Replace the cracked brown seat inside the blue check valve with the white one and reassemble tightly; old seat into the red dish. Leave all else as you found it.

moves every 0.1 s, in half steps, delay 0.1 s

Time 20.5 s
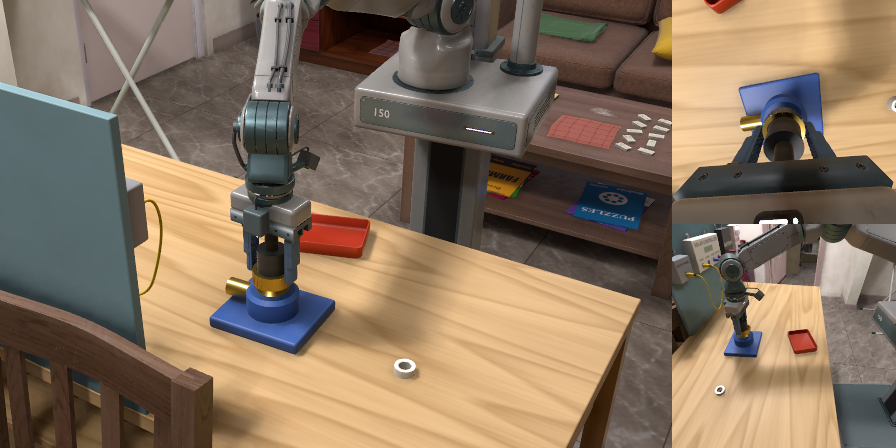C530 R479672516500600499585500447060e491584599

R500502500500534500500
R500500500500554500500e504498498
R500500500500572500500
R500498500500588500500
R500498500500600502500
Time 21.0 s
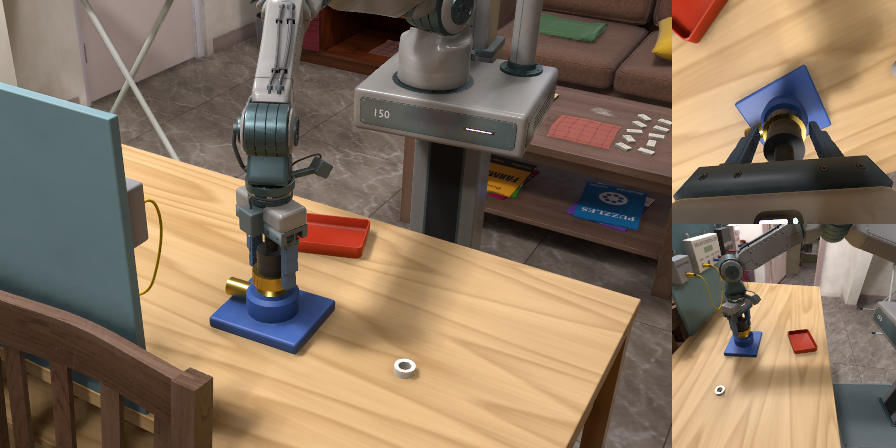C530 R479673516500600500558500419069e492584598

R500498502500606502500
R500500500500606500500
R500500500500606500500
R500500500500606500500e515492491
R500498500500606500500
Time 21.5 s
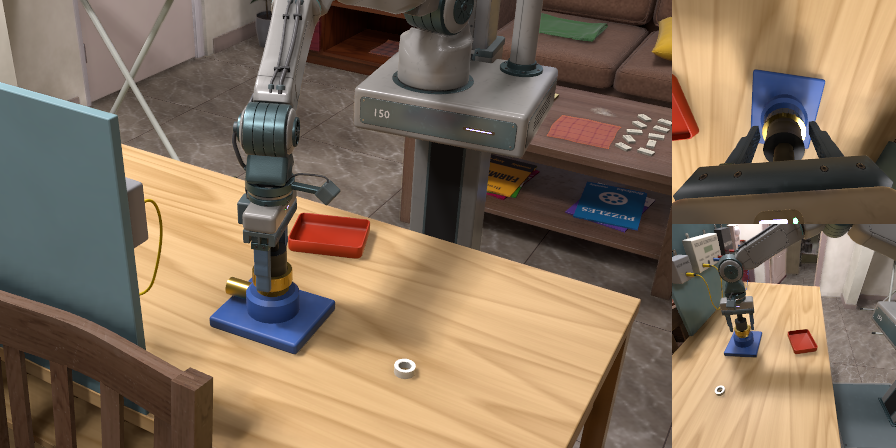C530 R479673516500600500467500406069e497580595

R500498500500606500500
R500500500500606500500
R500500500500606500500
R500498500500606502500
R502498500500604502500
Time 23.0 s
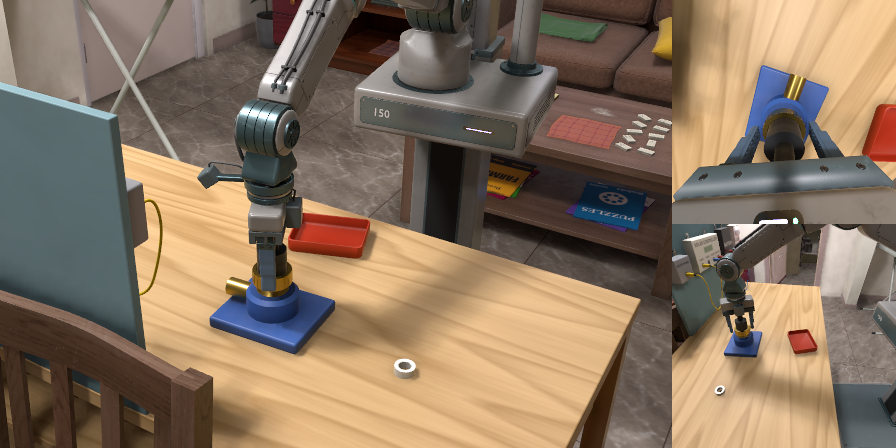C530 R479673516500600500516500599069e514575587

R500500500500606500500
R500500500500604500500
R500498500500604502500
R500500500500604502500e517502492
R500500500500594500500
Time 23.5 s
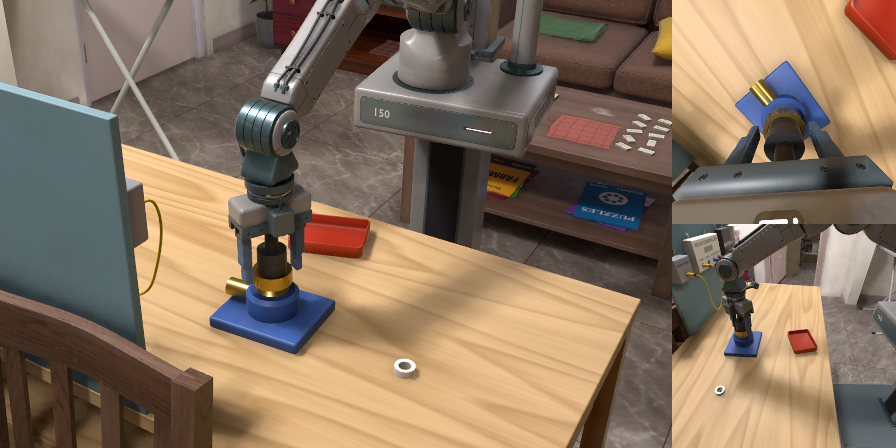C530 R479673516500600500591500541069e520576584

R500500500500578500500
R500498500500556500500
R500498500500538502500
R498500500500520502500
R500500500500506500460
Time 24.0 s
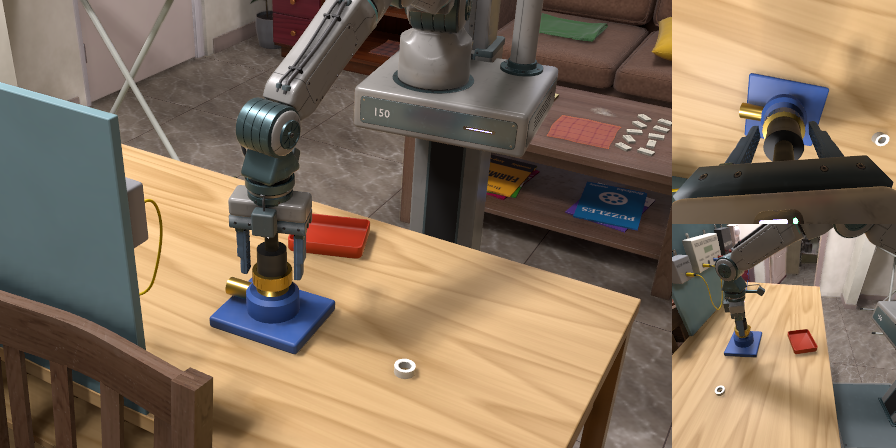C530 R479673516500600500598500478069e523576582

R500500500500500500460
R500500502500496500460
R500500500500484500490
R500500502500468500490
R500500502500446500490
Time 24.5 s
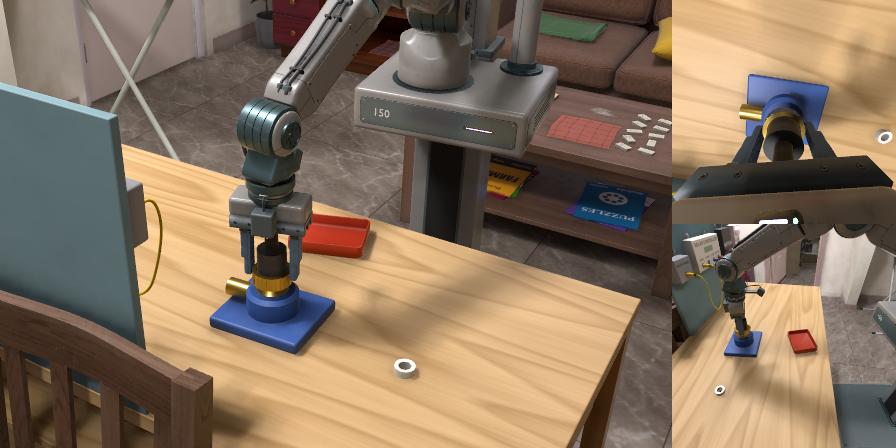C530 R480673516500600500598500480058e523577582

R500500502500428498500
R500500502500410498500
R500500502500400498500
R500500502502396498500
R500500502502394498500
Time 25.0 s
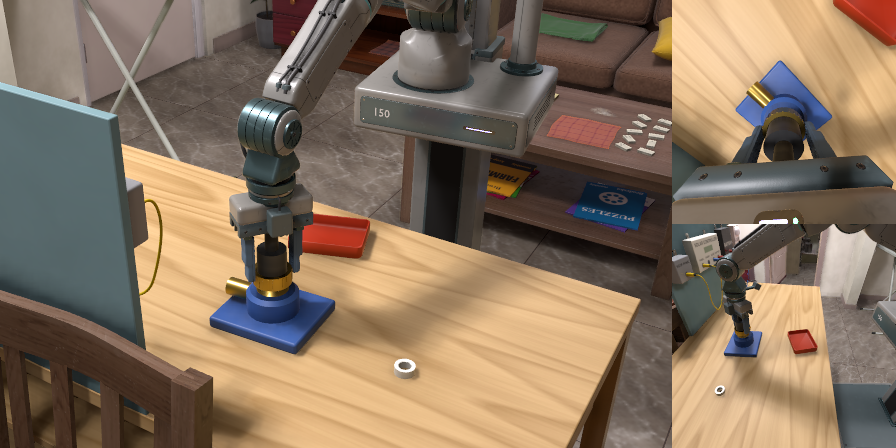C530 R480673516500600499588501548058e519575584

R500500502502394498500
R500500502502394498500
R498500502502394498500
R498502500502394498500
R498502500502394498500
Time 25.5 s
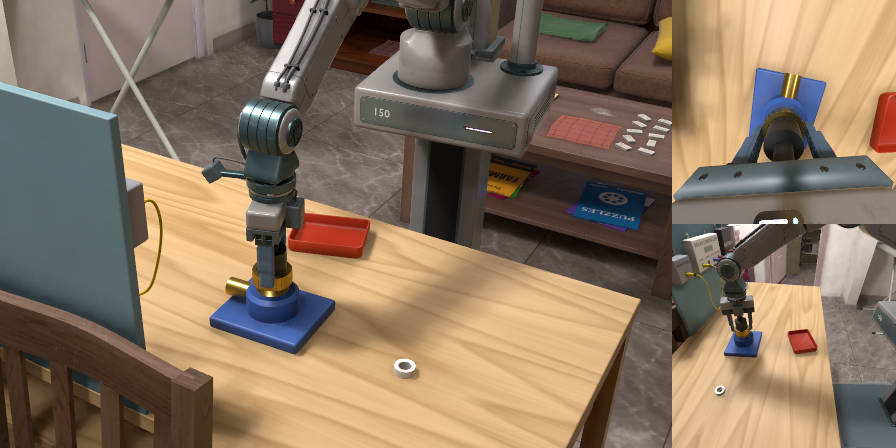C530 R480672516500600499508501600058e513574587

R498502500502394500500
R498502500502394500500
R498502500502394500500
R498502500502394500500e475512510
R498502500502394502500
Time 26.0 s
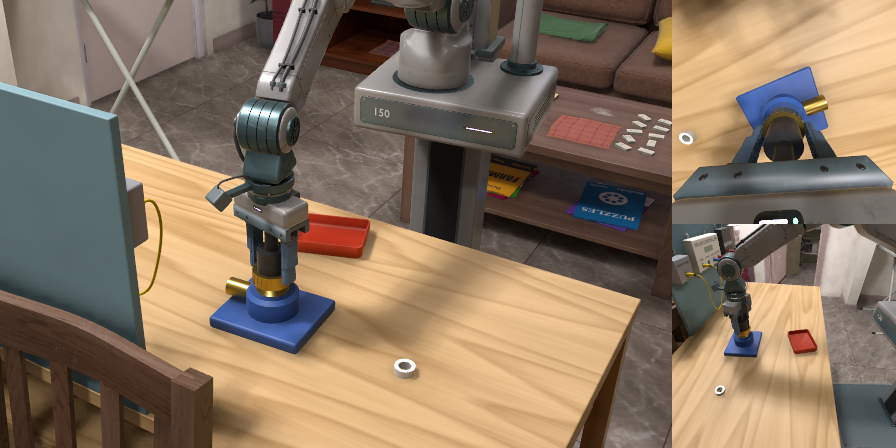C530 R480672516501600500421501561058e507575590

R498502500500394500500
R498502500500394500500
R500502500500394500500
R500502500500394500500
R500502500500394500500
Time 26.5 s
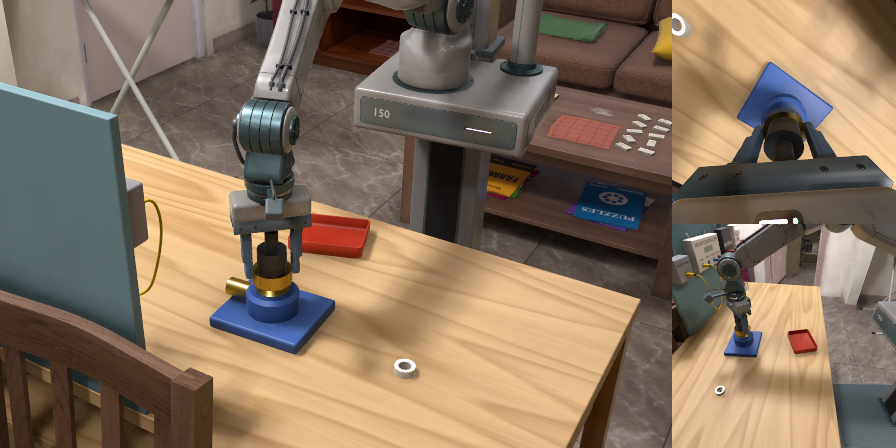C530 R479672516500600500405500468058e501577593

R500502500500394500500
R500502500500394500500
R500502500500394498500e477516512
R500504500500394498500
R502504500500394498500
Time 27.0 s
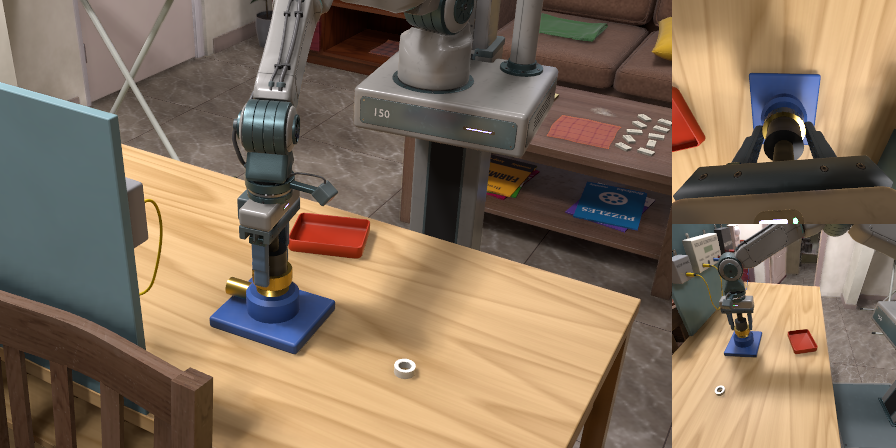C530 R479672516499600500474500403058e496580596

R502504500500394500500
R502504502502396500500
R502504502502406500500
R502504502502422498500
R502504502502442498500
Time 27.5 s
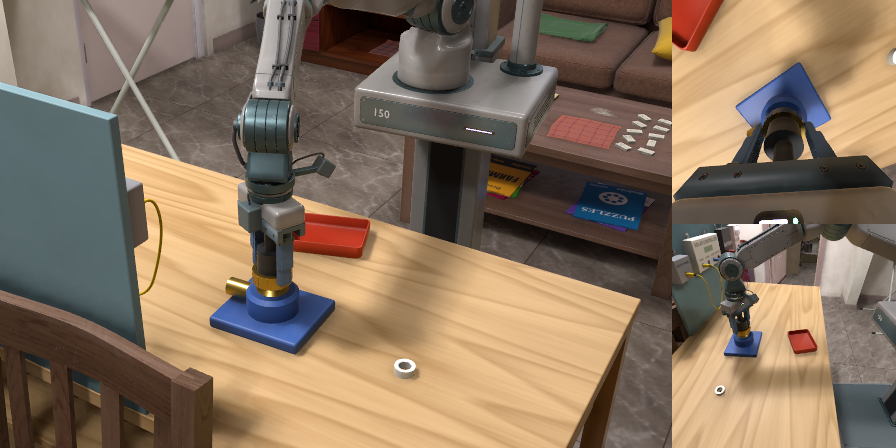C530 R479672516499600499564500423058e492583598

R502504502502462500500
R502504502500480500500
hold
hold
hold
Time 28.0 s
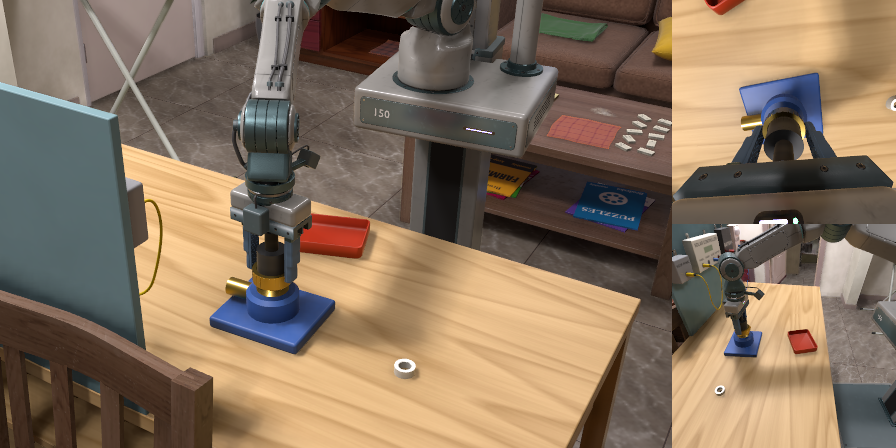C530 R479672516500600499585500447058e491584599

hold
R502504502502500500512
R502504502502504500500
R500502502500518500500
R500500500500534500500e500500500
R500500500500554500500
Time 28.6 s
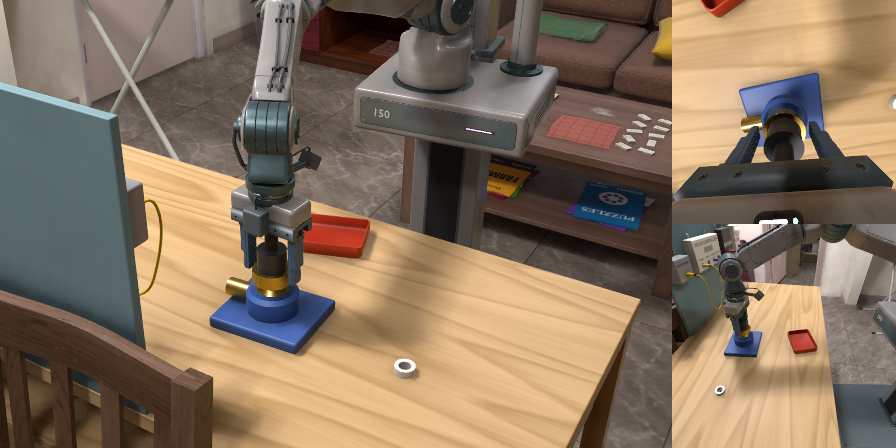C530 R479672516500600500582500442070e491584598

R500500500500574500500
R500498500500590500500
R502498500500602502500
R500500500500608502500
R500500500500608500500
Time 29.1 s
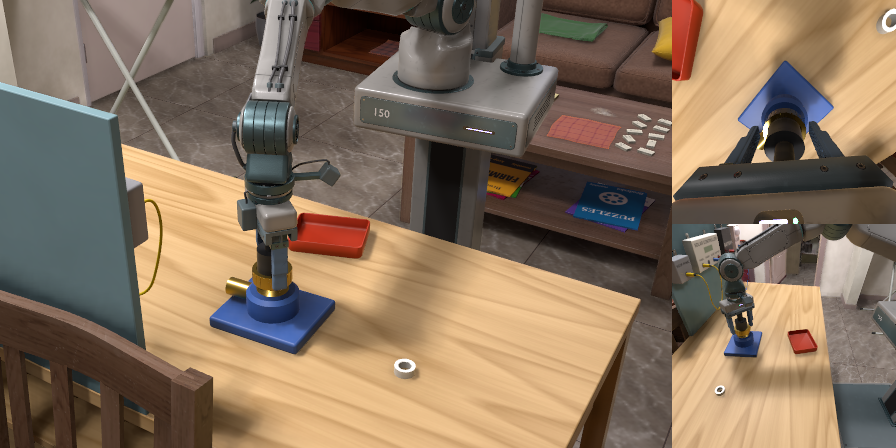C530 R479672516500600500524500403070e494582597

R498498500500608500500
R500498500500608502500e515490493
R500500500500608502500
R500500500500608500500
R500498500500608500500
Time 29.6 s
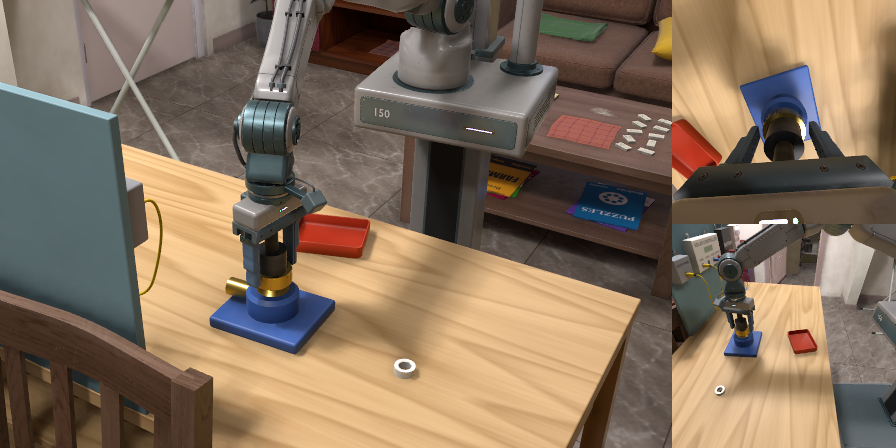C530 R479672516500600500431500428070e498579595

R500498500500608500500
R500500500500608502500
R500500500500608502500
R502498500500608500500
R500498502500608500500
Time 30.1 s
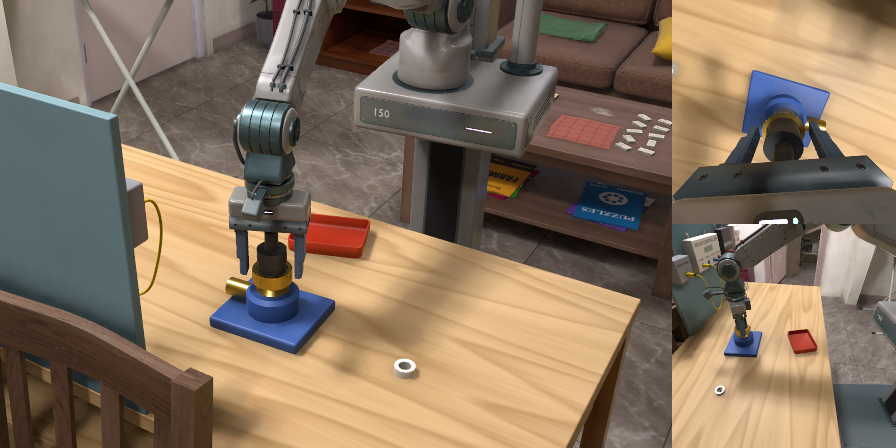C530 R479672516500600500402500520070e504576592

R498500500500608500500
R500500500500608500500
R500500500500606502500
R500500500500606502500
R500500500500608500500e517498494
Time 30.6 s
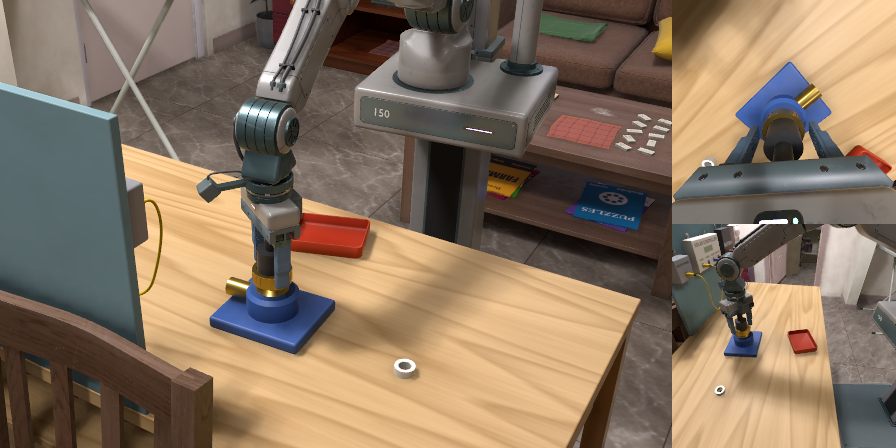C530 R479672516500600500465500594070e511575589

R500498500500608500500
R498498502500608502500
R502500500500606502500
R500500500500594500500
R498500500500580500500
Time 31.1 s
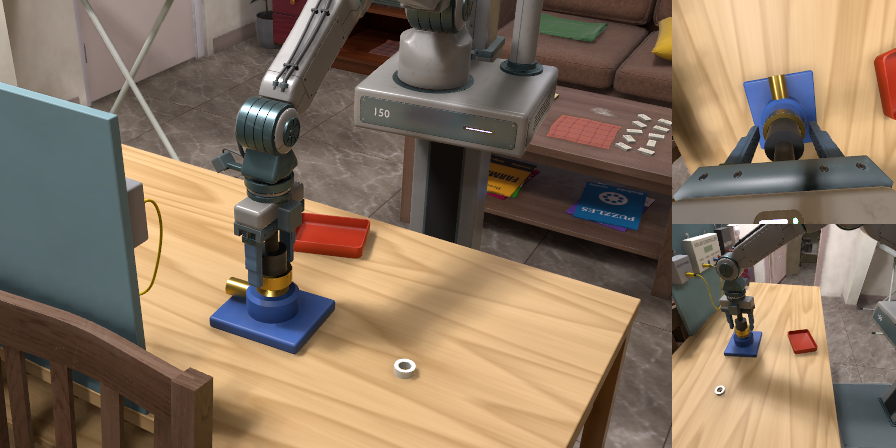C530 R479672516500600500560500580070e516575586

R500500500500558500500
R502500500500538502500
R500500500500520500500
R498500500500506500460
R500500500500500500460
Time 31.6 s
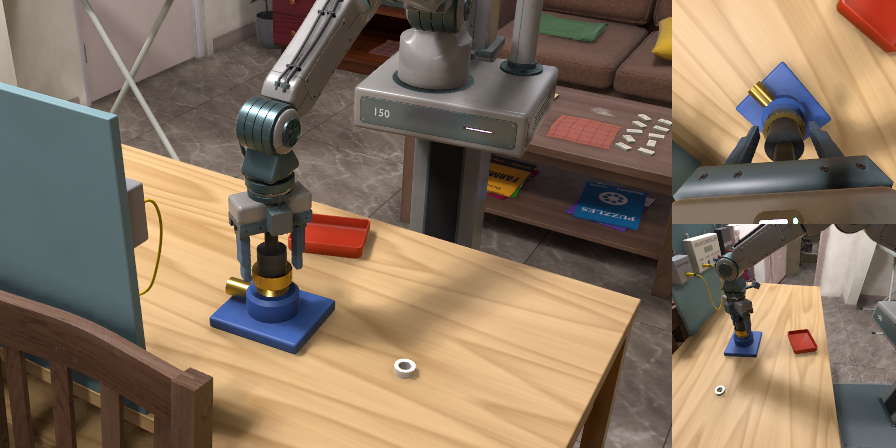C530 R479672516500600500590500543070e520575584

R498500500498496502460
R500500500498486500490
R500500500500472500490
R500500500500452502490
R500500500500434500500
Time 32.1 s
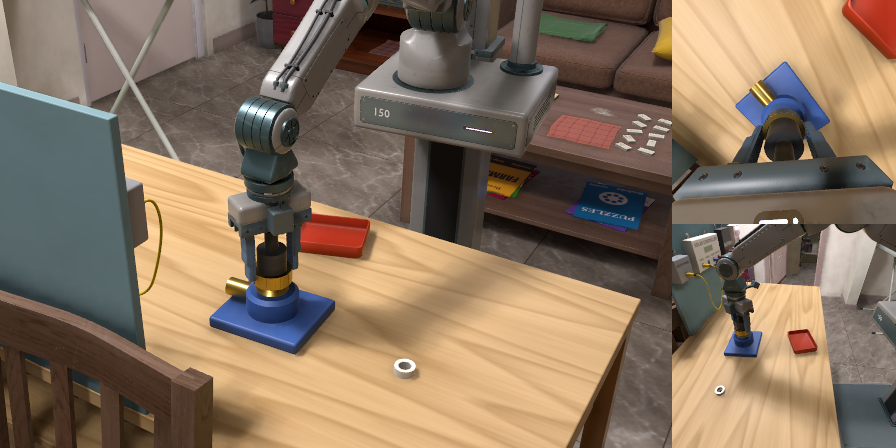C530 R479672516501600500586500552057e519575585

R500500500500420500500
R500500500500412500500
R500500500500408498500
R500502500500406498500
R500502502500404498500
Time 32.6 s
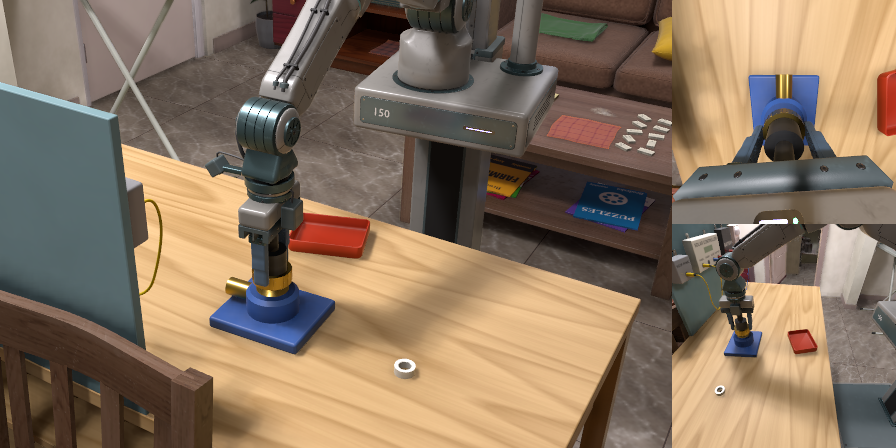C530 R479672516500600500528500596057e515575587

R500502500500406500500
R500502502500406500500e473504513
R500502502500408498500
R500502502502418498500
R500502502502430500500
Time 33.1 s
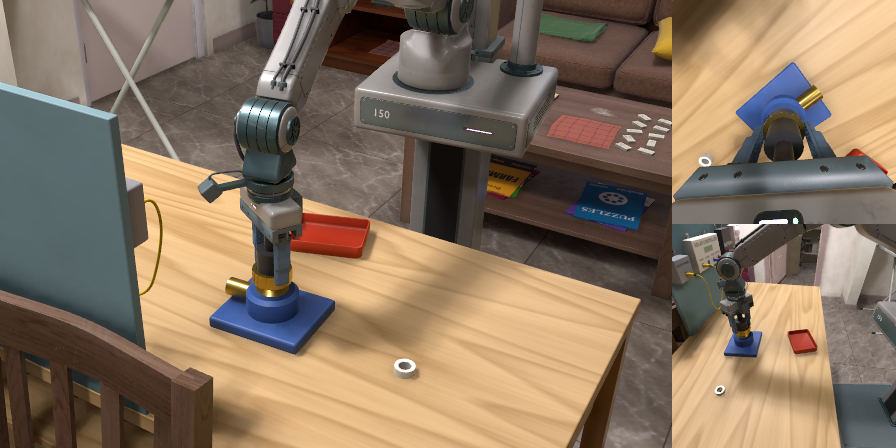C530 R479672516500600500444501583057e508575590

R500502502500448500500
R500502502500466500500
R500502502500484500500
hold
hold
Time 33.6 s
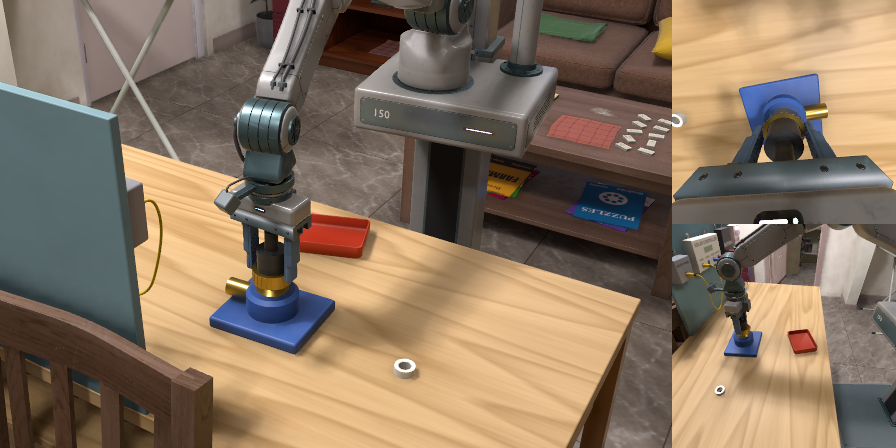C530 R479672516500600500415500552057e506576591

hold
hold
hold
R500500502502500500513
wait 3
R500498500498500500500
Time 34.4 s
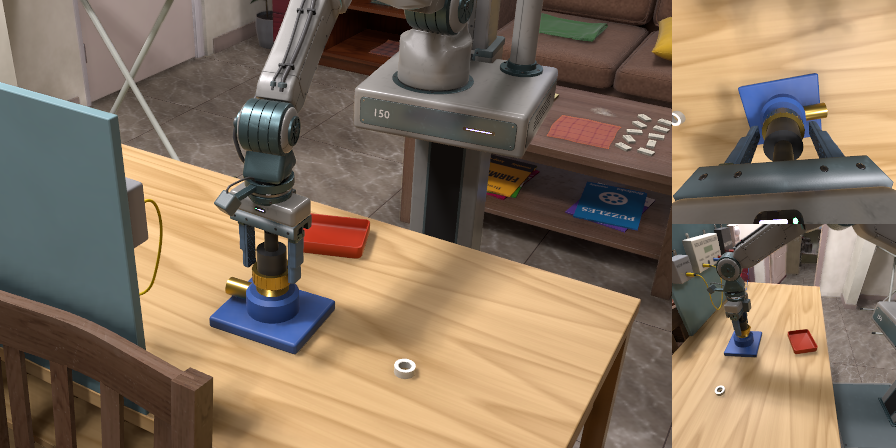C530 R479672516500600501415500552070e506576591

R500496500496500502500
R500496500492498503496
R498492498483496508500
R498488498477494512497
R498484498472494515500
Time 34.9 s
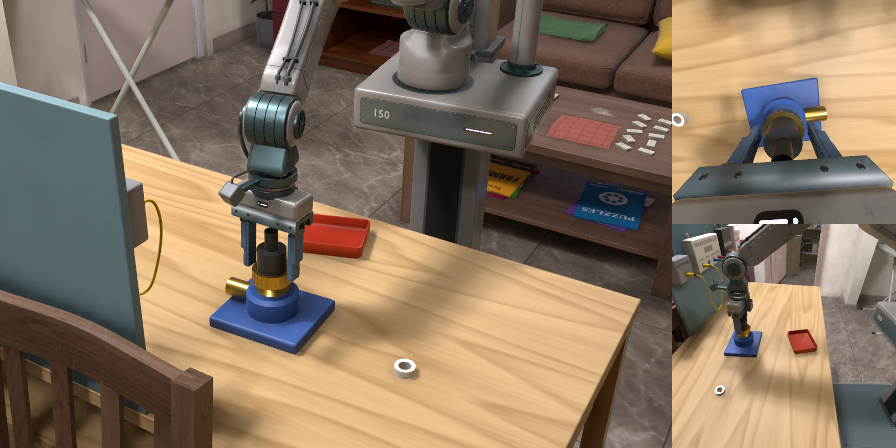C530 R479671516496600491413501550064e506571593

R498484498470494515497
R500484498470492515500
R500484500474492516500
R500488498481496510500
R500492498489498507500
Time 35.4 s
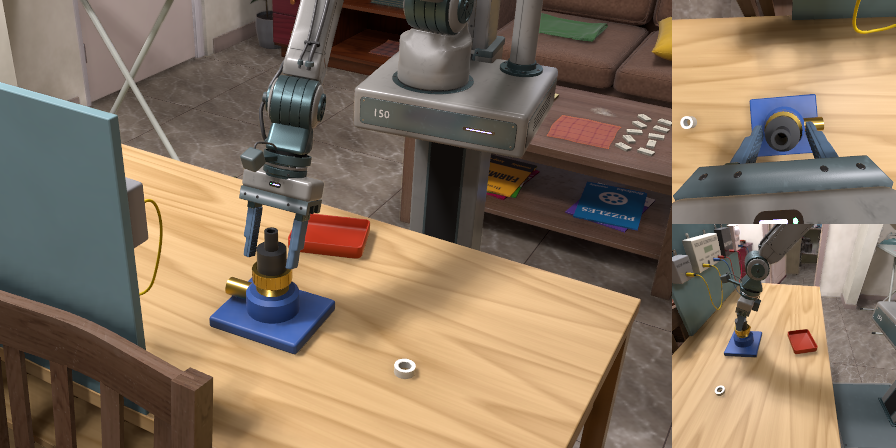C530 R479667515484593466410500544061e510558600

R498496500496498504500
R500498500
hold
R500500500500500500478
R500500500
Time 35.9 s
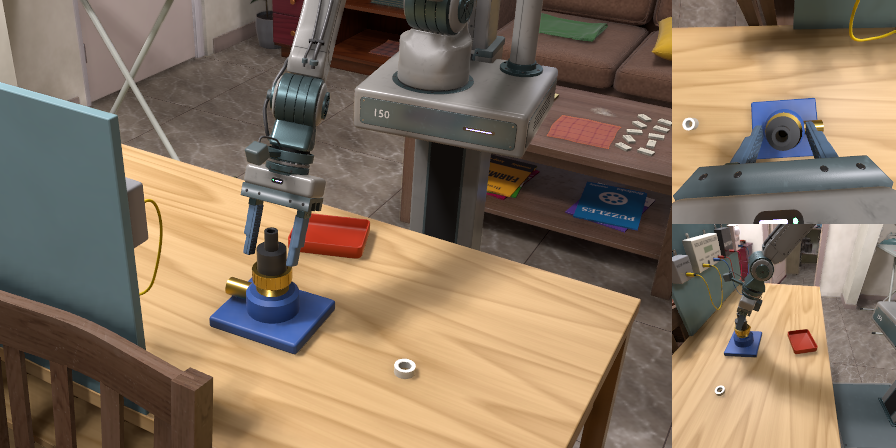C530 R479666515482591463410500543061e511556601

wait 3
R500500500500500500494
hold
hold
R500496500
R500488500
R500476500
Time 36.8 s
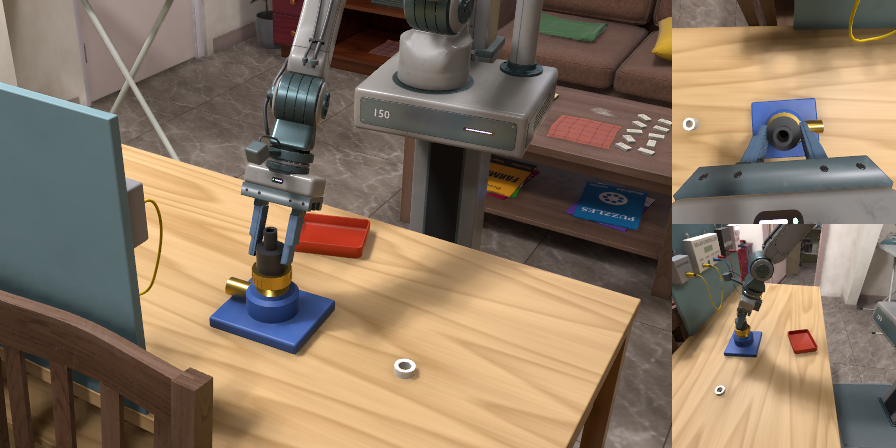C530 R479665515482591463410500543043e512556601

R500466500
R500454500
R500442500
R500436500
R500436500
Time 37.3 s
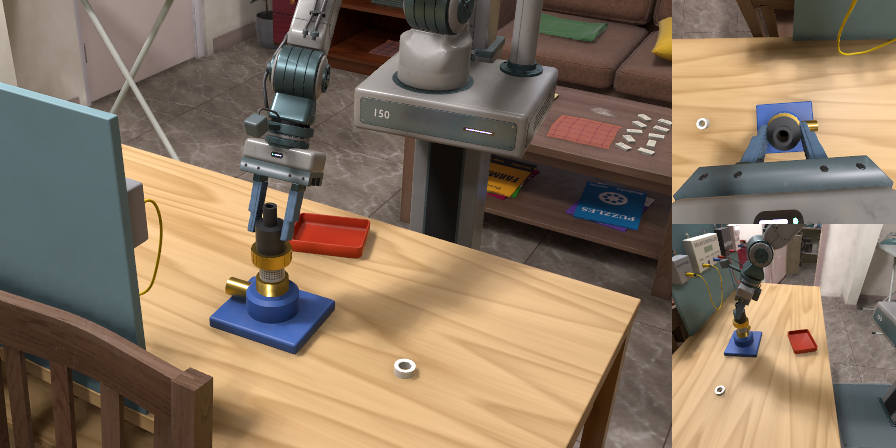C530 R479654515482591463410500543043e513551605

R498440502
R494448503500502500500
R483466510500504500500
R472490517500506500500
R457516526500508500500
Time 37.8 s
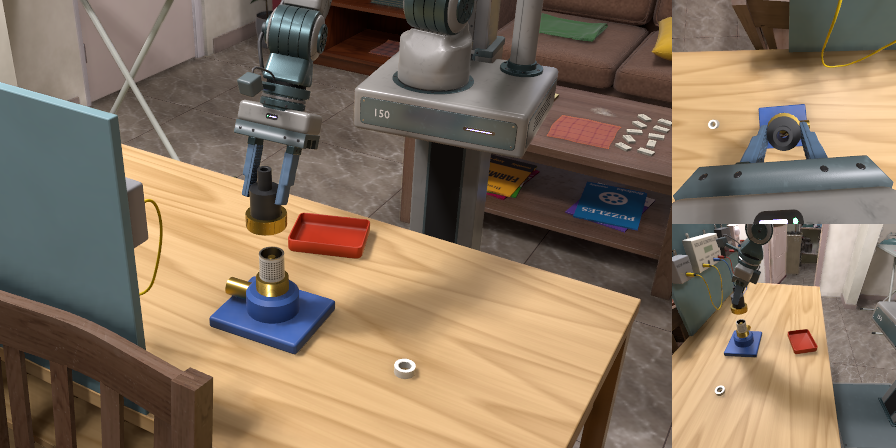C530 R477641517481591463411500545043e514545610

R447538533500510500500
R438556538500512500500
R432566542500514500500
R434570542500514500500
R442568537500512500500
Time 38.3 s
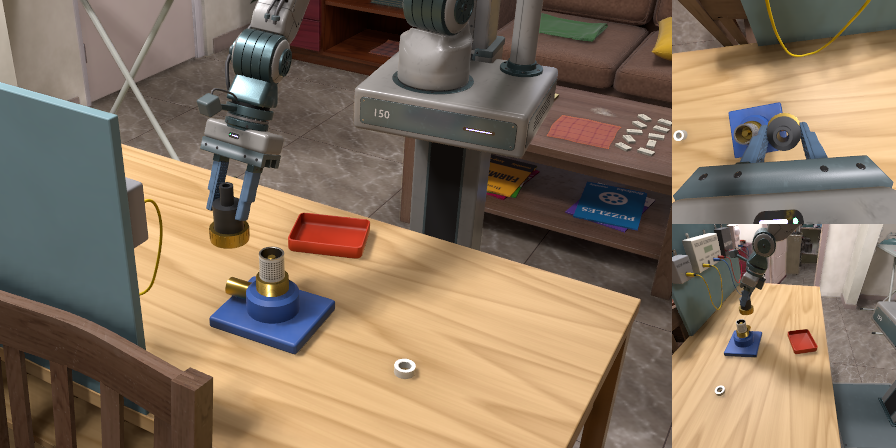C530 R461655526478591466416500555043e507549610

R455566530500508500500
R468564521500506502500
R481562514500504502500
R491558507
R496556502500502500500
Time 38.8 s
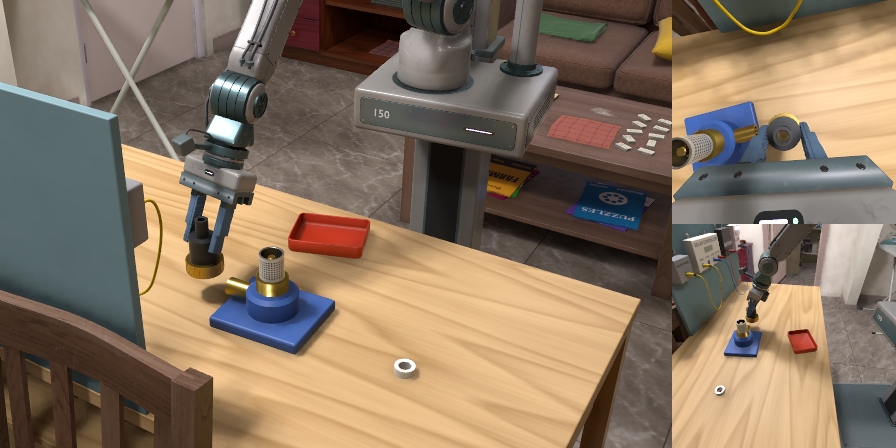C530 R451673532475591467420500560043e500559607

R500552500
R502544500
R500534500
R500522502
R500514500
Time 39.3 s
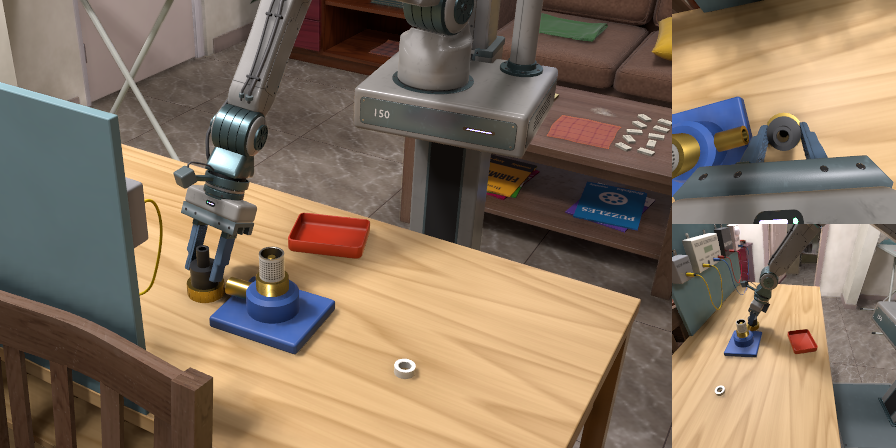C530 R451685532475591467420500560043e498567602

R500508500
hold
hold
R500504502
R500500502500500500517
hold
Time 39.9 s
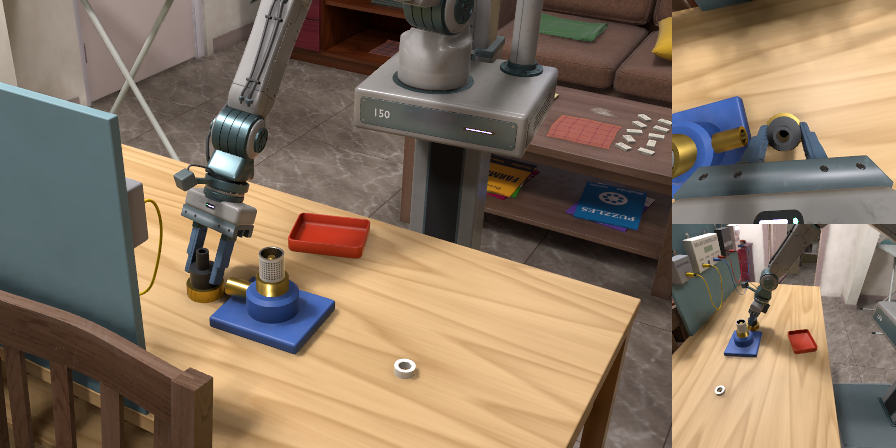C530 R451685532475591467420500560043e498568602

hold
hold
R500498500
R500494500
R502488502
R504478504
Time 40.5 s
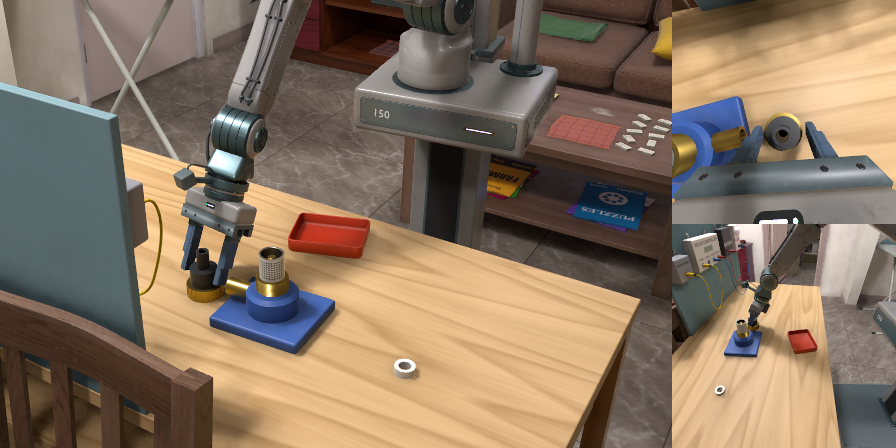C530 R451685532475591467420500560060e498567602

R504468504
R505458507
R507452507
R510444505500498498500
R516444502500498498497
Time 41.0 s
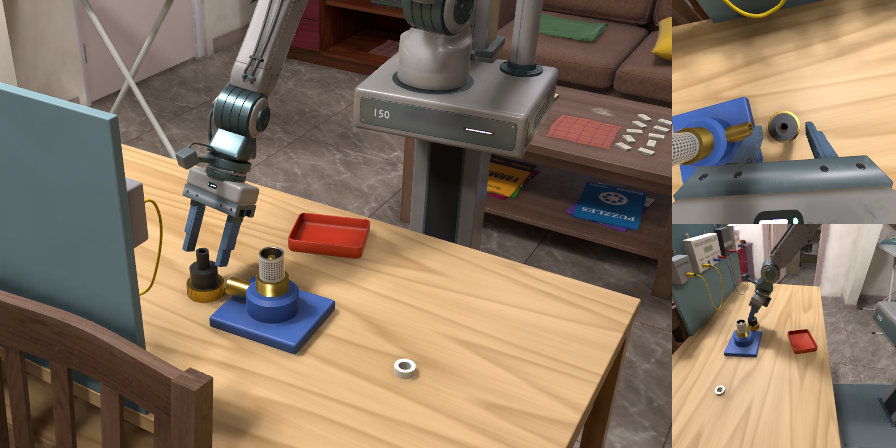C530 R452676533475591467420500560060e500560605

R527446495500496500500
R542450484500492500500e521466514
R557456473500490500500e523470508
R566462466500488500496e530476501
R574472459500484500500
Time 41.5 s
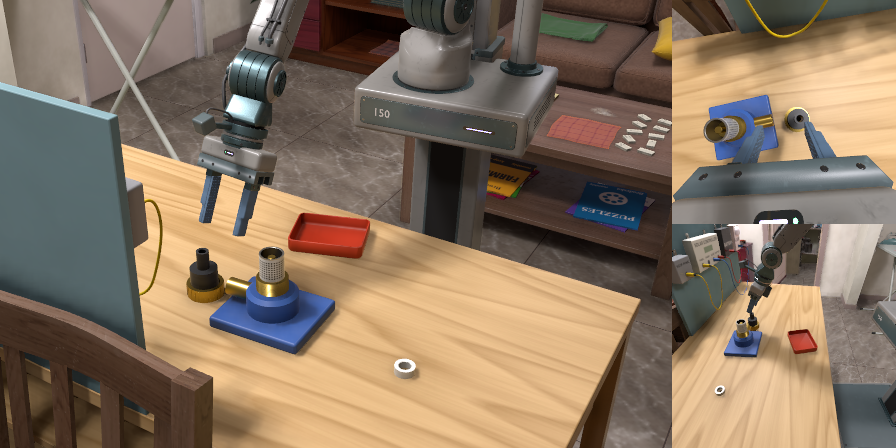C530 R461662531477591466417500556057e505551610

R576484459500484500500
R562494466498488500500
R549500473498490500500
R532504481
R519504488500496500500
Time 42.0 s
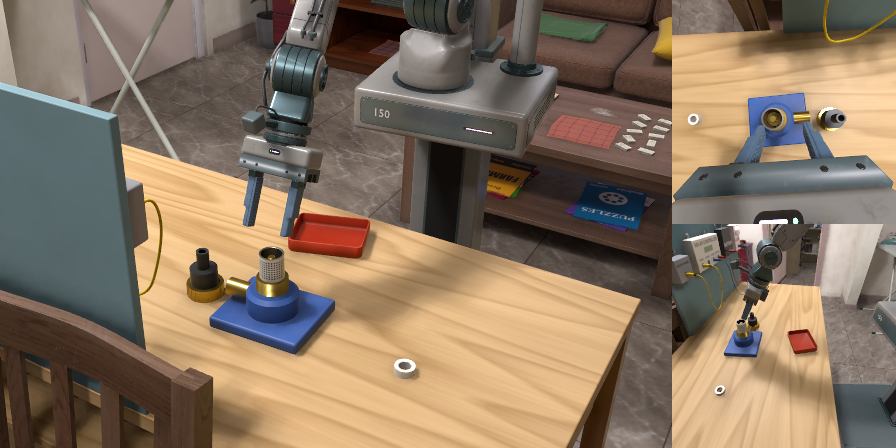C530 R479658521481591462411500545053e513548607

R509502495
hold
hold
hold
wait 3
R498508498
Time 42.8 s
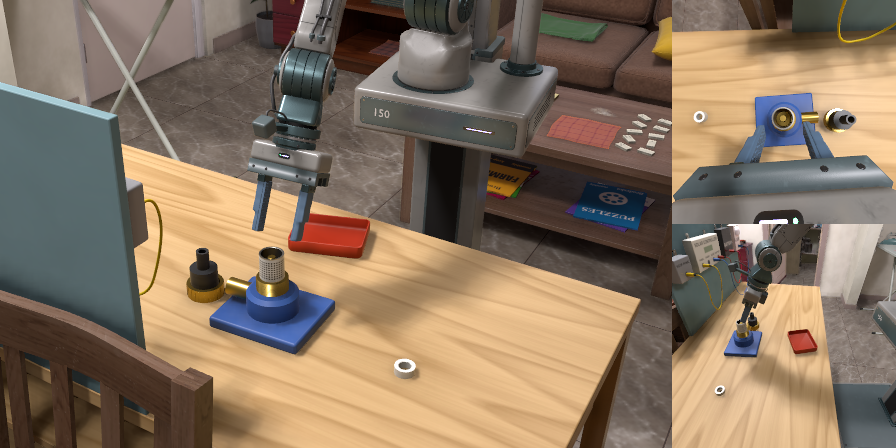C530 R481658520482591462410500544053e514549606

R497516494
R495528487
R494536483
R494540481
R494538483
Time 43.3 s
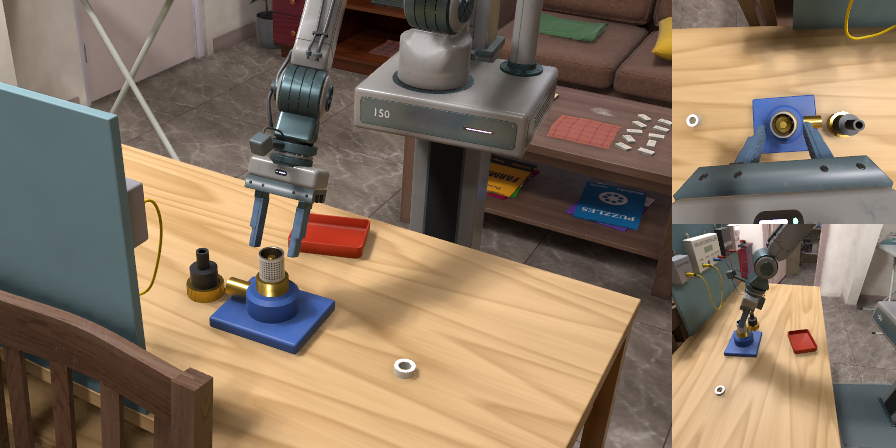C530 R480665517482591462410500544053e512553603

R495528487
R497516492
R498506496
hold
R500500502
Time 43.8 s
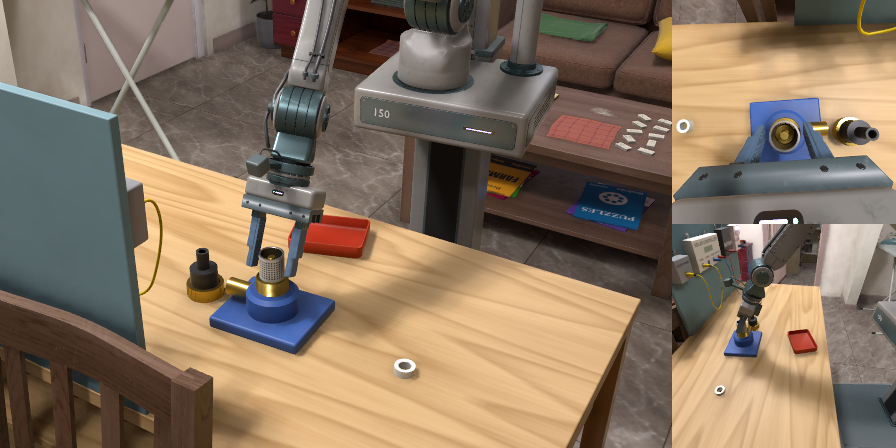C530 R479670514482591462410500544053e511558599

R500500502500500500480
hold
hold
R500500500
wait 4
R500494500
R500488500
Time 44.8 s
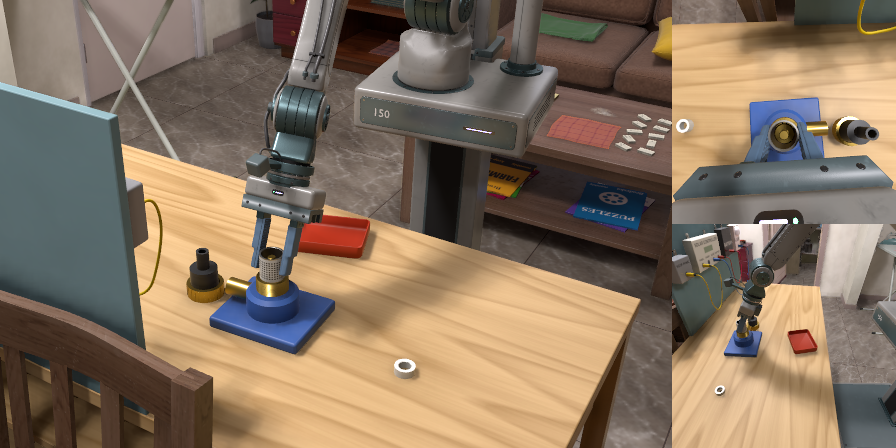C530 R479670514482591462410500544037e511558599

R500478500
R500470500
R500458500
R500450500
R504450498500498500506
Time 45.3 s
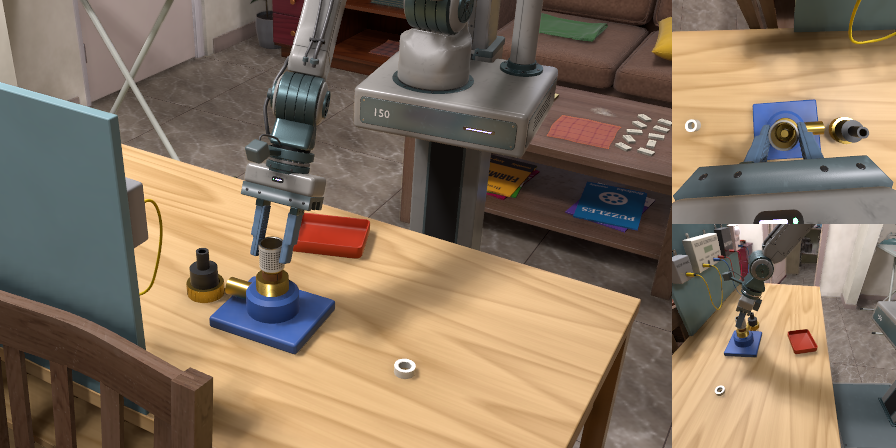C530 R479664514482591462410500544037e512555601

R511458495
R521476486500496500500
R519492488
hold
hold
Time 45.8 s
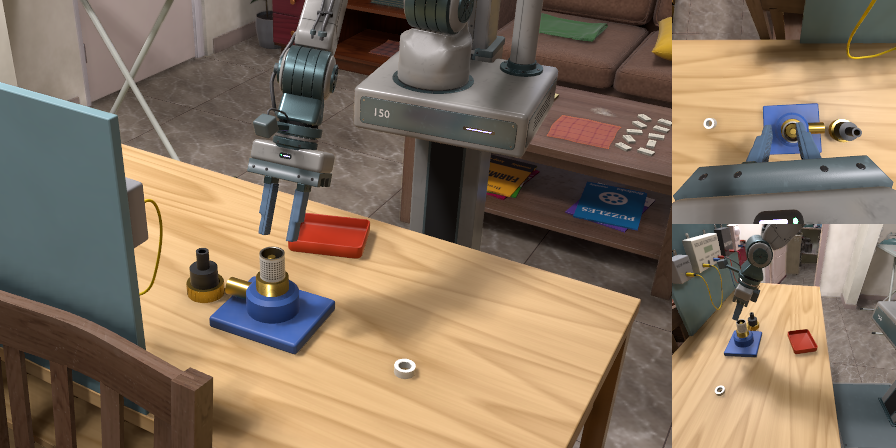C530 R483655512483591461409500541033e514551604

R500500502500500500506
R499504508
R498508516500502500508
R496510524
R496512524500502500506
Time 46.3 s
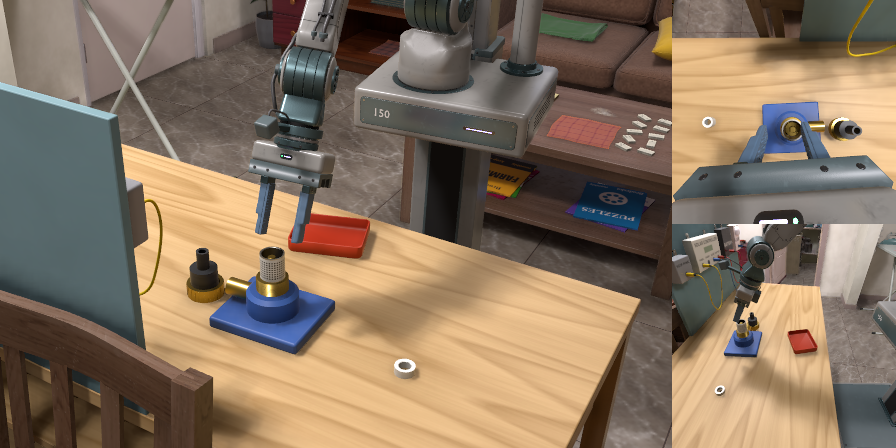C530 R482656514482591462409500542047e514550604

R496512524
R496510520500502500500
R497506512
R500502504
hold
